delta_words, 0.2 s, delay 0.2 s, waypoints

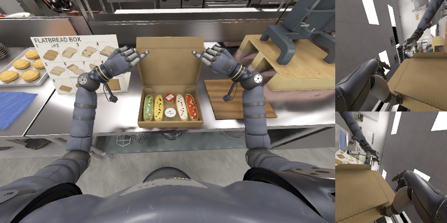R 136 276 449, -61 9 79, -65 -63 -43, 60, tips 14 -5 124, 15 97 126, 6 44 74, -10 40 67, -21 39 60. L -115 273 445, 59 8 81, -66 62 42, 61, tips 16 6 124, 15 -97 126, 6 -44 74, -10 -40 66, -22 -39 60. Base. Head -4 57. Camera 537, 0 84 54, 100 0 0

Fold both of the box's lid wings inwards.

R right 8 down 2 near 43 tipaway 2 ccw 1 tipleft 13 close 17t505508502i500500500m500500499r500499499l500500499 L left 9 down 2 near 42 tipaway 3 cw 1 tipright 13 close 17t505491502i500500500m500500500r500500500l500500500 B500500500
